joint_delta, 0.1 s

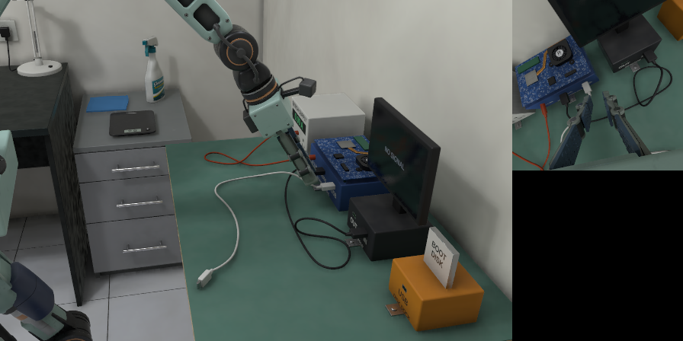R joints 11 32 4 106 -6 13 15, 640 -82 95, 48 -6 -87, -27 -96 -9, 24. Torso joints 364. Base. Camera 272 -929 587, 26 84 -47, 96 -30 1

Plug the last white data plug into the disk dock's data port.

R449475436532523497579500
